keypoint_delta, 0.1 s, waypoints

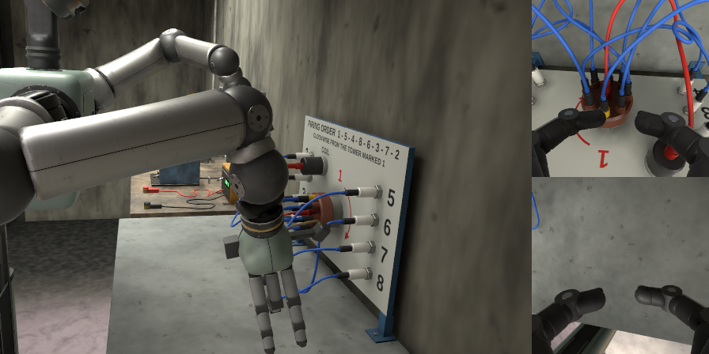R 24 344 651, 11 92 39, 26 35 -90, 25, tips 0 -22 128, 23 103 129, 0 20 131, -23 101 130. L 24 269 1209, 41 91 9, -24 2 97, 24, tips 0 22 129, 23 -101 131, 0 -20 130, -23 -99 132. Base. Camera 602, 1 23 97, 100 -6 0

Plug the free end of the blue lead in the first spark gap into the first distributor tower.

R501500501498499504500502496t500500500i500501500m500501500r500501499 L459489579492507488494501480t500500500i500498498m500500500r500497497 B500500500
